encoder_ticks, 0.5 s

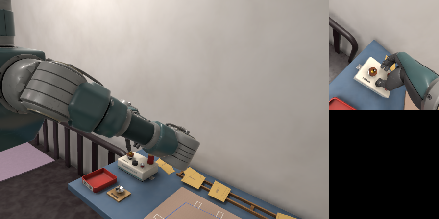R joints 54 37 -73 110 25 -84 76, 539 -71 1002, 0 0 -100, 99 -14 0, 30, tips 15 24 125, 24 70 125, 6 69 125, -10 40 66, -22 40 58. Torso joints 850. Base. Camera -248 -533 1471, 88 37 -29, 41 -90 11
2661,2473,1216,3298,2335,1091,2916,30,15,24,125,24,70,125,6,69,125,-10,40,66,-22,40,58,850,0,0,2048

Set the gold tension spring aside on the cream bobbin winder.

2680,2439,1205,3264,2344,1089,2919,31,15,24,125,24,70,125,6,69,125,-10,41,66,-21,39,60,850,0,0,2048
